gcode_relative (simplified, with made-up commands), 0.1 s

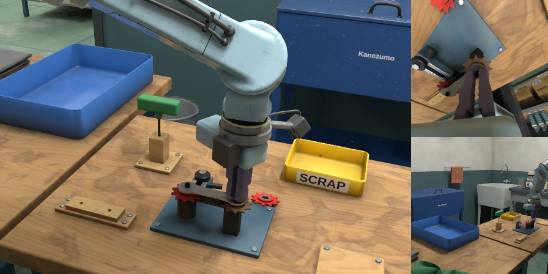R 520 -318 887, 0 1 -100, -50 -87 0, 7. Camera -14 -439 1272, 83 27 -48, 33 -94 4

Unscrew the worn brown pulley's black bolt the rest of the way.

G91 G1 X0.9 Y0.4 Z0.0 A0.0 B0.0 C11.0 S0.0
